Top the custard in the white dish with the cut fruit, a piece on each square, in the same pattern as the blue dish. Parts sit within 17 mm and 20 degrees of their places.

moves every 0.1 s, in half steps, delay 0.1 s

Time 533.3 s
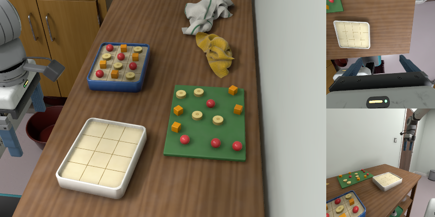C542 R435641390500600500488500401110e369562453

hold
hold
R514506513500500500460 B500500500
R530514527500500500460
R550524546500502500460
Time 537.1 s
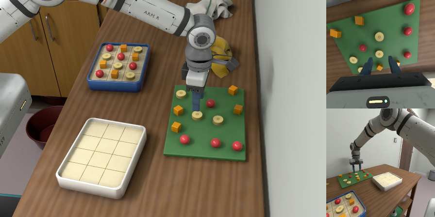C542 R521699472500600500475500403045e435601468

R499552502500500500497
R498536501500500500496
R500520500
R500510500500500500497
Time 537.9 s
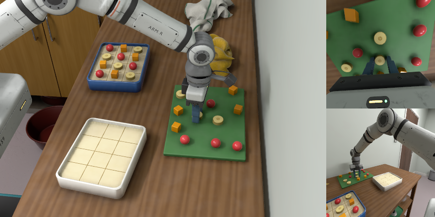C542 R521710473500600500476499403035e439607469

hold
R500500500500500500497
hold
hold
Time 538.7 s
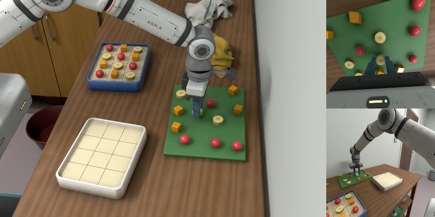C542 R520703473500600500476500403028e438605469

R454430452500500500497
R435452437500500500496
R427474424501500502509
R425488421501500502497
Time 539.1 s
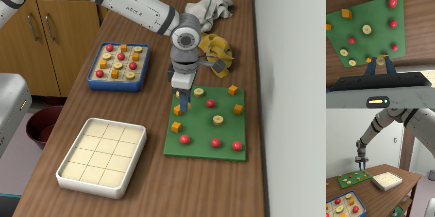C542 R509690461501600500476500403027e427592464

R423498424
R423500422500500500496
R423498422498500501509
R425498421498500501497
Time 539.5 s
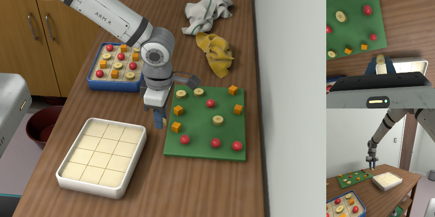C542 R493690444500600500476500403026e417582457

R425500423
R423502422500500500496
R425504423500500500509
R429506428
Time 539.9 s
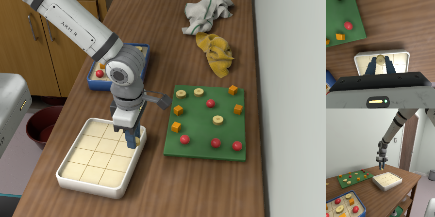C542 R477690427501600500476500403026e406576450

R438510438
R451512449
R466512466
R480512481
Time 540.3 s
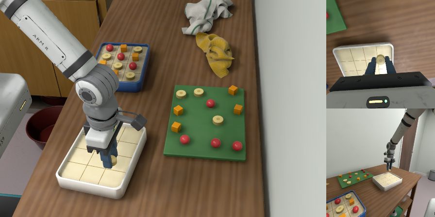C542 R465692414500600500476500403027e400574445

R492508492
R497502497
hold
hold
R509512502
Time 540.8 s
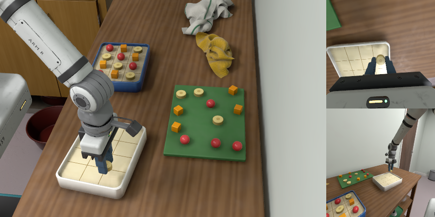C542 R463694413500600500476500403027e399574443

R516526504
R513540503
R504542501
R499534502
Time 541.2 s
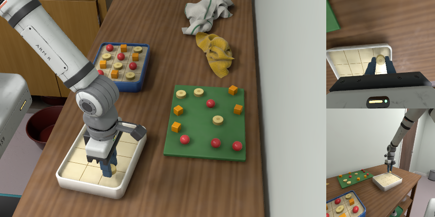C542 R465699413500600500476500403027e404577442

R499522502500500500512
R500508500
hold
hold
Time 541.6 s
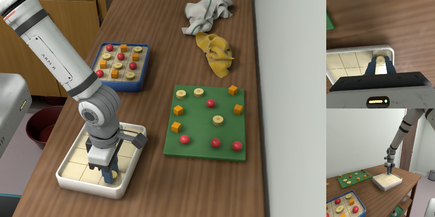C542 R465704413500600500476500403027e406579441

R500500500
hold
hold
hold
R500480500
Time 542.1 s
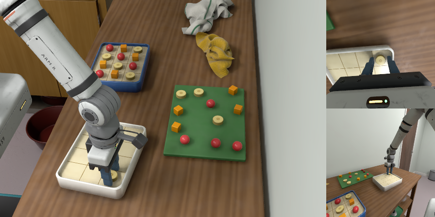C542 R465704413500600500476500403039e406579441

R504458501500500500503
R530442511
R559442519499500498500
R586460526499500496500
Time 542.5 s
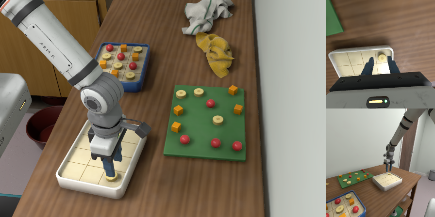C542 R469695415500600500476500403042e404577443

R598480531498500494500
R605494534498500494500
R607498535498500494500
R606500533498500494500
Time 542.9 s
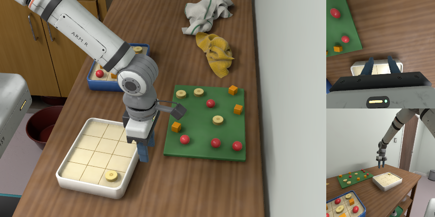C542 R490691422504600498476499403042e412581446

R606500533500500494500
R606502533500500492500
R606502533498500492500
R606502533498500492500
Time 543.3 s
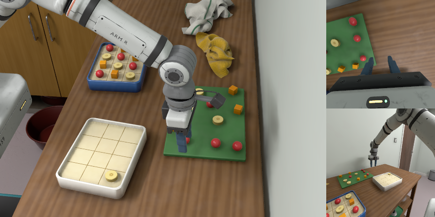C542 R513691429508600498476500403042e425591448

R606506533498500494500
R602512532498500494500
R598520531498500494500
R582524525498500494500
